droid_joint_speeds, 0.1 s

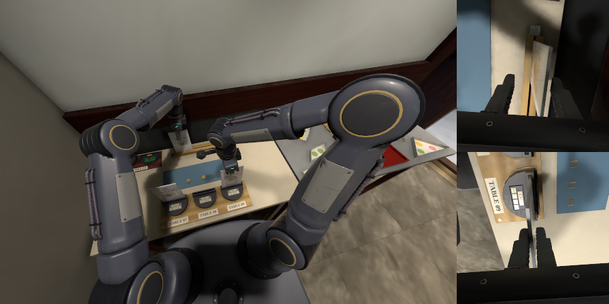R joints -23 20 8 117 -31 62 -40, 348 -114 188, 0 -14 -99, 100 -1 0, 8. L joints -15 61 7 49 -34 79 -62, 633 85 163, 4 14 -99, 100 0 4, 46. Torso joints 525. Base. Camera 45 -20 727, 58 -16 -80, -26 -97 0

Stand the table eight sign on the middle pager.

[0.00, 0.00, 0.00, 0.00, 0.00, 0.00, 0.00, 0.92, 0.00, 0.00, 0.00, 0.00, 0.00, 0.00, 0.00, 0.94, 0.000, 0.000, 0.000, 0.00]
